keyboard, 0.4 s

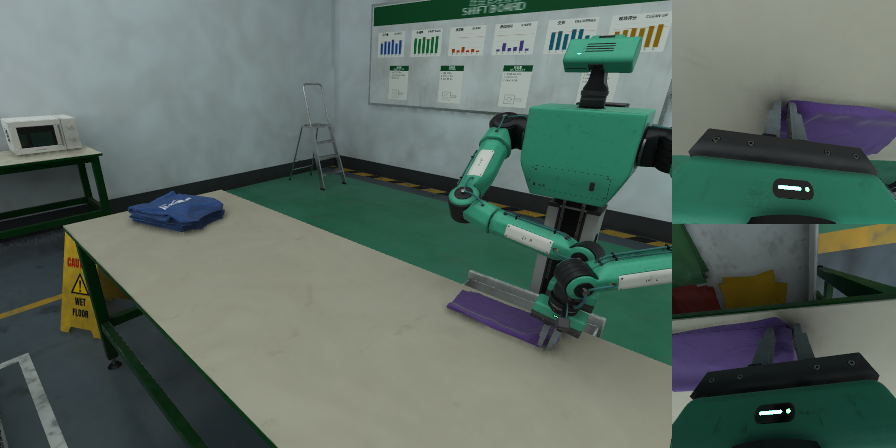R 619 645 876, -8 100 0, 76 6 -65, 28. L 539 644 798, -4 99 16, -75 -13 64, 10. Base. Camera 1459, 0 37 93, 100 0 0

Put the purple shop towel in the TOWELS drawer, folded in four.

R> a4 w4 i1 j1 x8 L> x9
